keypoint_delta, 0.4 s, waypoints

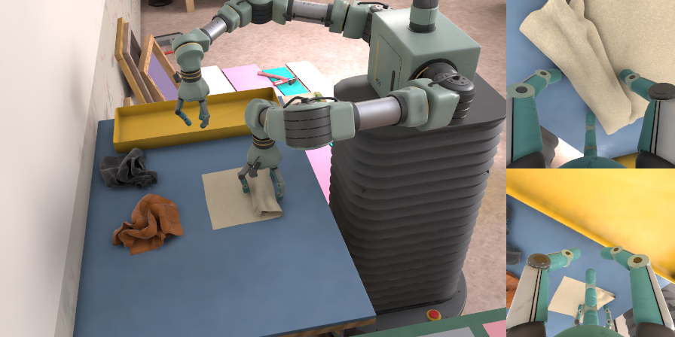R -219 865 1341, 0 100 0, 99 0 16, 36, tips 0 -26 146, 22 13 147, -22 13 146. L -14 941 1105, 0 100 0, -99 0 -16, 97, tips 0 56 147, 49 -28 146, -49 -29 147. Base. Camera 961, -3 62 78, 100 5 0

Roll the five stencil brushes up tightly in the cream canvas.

R500500500487500498514500502t500493500i506504500m494503500 L499479500495500499504500501t500500500i500500500m500500500 B500500500
